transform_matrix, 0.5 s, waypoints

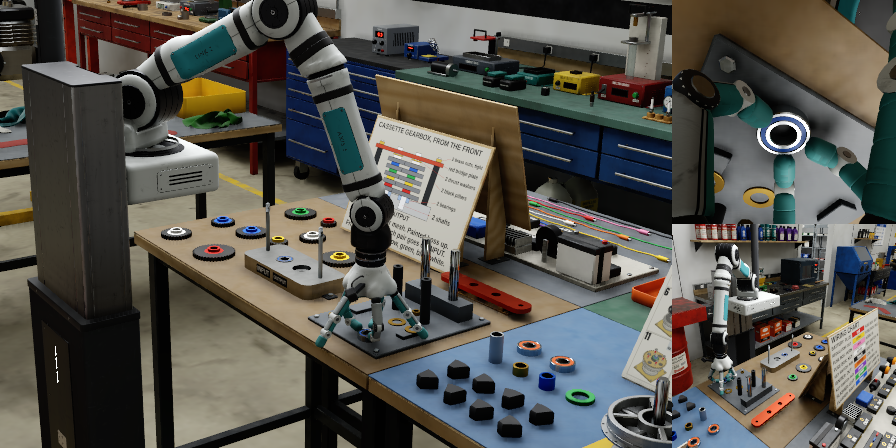R 322 -406 8, 0 0 -100, 38 93 0, 35, tips 0 -27 133, 104 -34 137, 15 21 133, -14 20 133, -103 -33 138. Base. Camera -803 -1834 817, 56 77 -31, 81 -59 2
matrix: -0.926 0.376 -0.003 0.322 0.376 0.926 -0.001 -0.406 0.003 -0.002 -1.000 0.008; gripper: 0.035; thumb: 0.000 -0.027 0.133; index: 0.104 -0.034 0.137; middle: 0.015 0.021 0.133; ring: -0.014 0.020 0.133; little: -0.103 -0.033 0.138
base: 0.000 0.000 0.000

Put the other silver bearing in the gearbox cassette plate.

matrix: -0.927 0.375 -0.002 0.325 0.375 0.927 0.000 -0.390 0.002 -0.001 -1.000 0.060; gripper: 0.020; thumb: 0.000 -0.020 0.129; index: 0.100 -0.032 0.139; middle: 0.012 0.016 0.130; ring: -0.011 0.015 0.130; little: -0.100 -0.033 0.140
